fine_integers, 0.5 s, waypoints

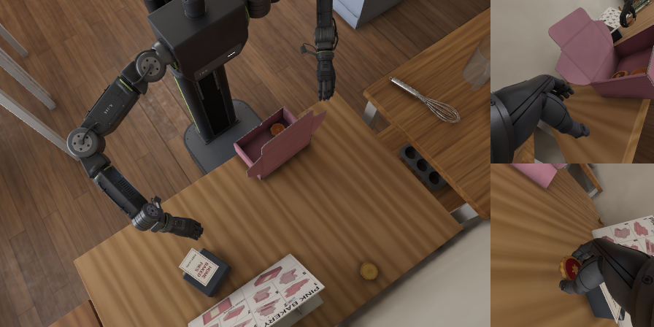R 482 -412 838, 11 -4 -99, 60 80 3, 40, tips 12 16 104, 17 68 106, 3 69 105, -10 65 102, -23 66 92. L 367 272 911, 34 -25 -91, -73 54 -42, 66, tips 12 0 105, 18 -79 105, 3 -79 105, -10 -79 102, -23 -77 91. Base. Camera 877 -319 2122, -35 15 -93, 59 81 -9
48219,-41160,83834,9580,28715,-23,4023,1246,1580,10441,1748,6812,10563,311,6914,10519,-1013,6451,10175,-2311,6641,9170,36744,27170,91093,-12972,25831,-5751,6596,1238,-25,10465,1795,-7877,10535,343,-7885,10498,-1034,-7908,10213,-2272,-7745,9077,0,0,0

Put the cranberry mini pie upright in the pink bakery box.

44986,-33535,90371,6672,29595,127,2507,1253,2391,10332,1729,6349,10547,313,6848,10503,-988,6267,10142,-2315,6624,9171,36723,27192,91099,-12978,25832,-5759,6583,1242,-41,10468,1757,-7955,10557,346,-7883,10502,-1033,-7943,10213,-2376,-8031,9025,-19,10,0
